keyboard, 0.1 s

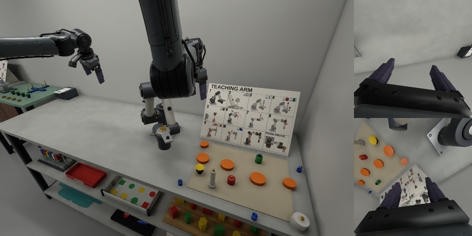R 84 324 761, 11 99 1, -56 5 83, 64. L -451 263 920, -11 91 39, -79 -32 52, 94. Base. Camera 585, -2 51 86, 100 5 0

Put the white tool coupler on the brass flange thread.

R> d17 f3 s17 e3 l1
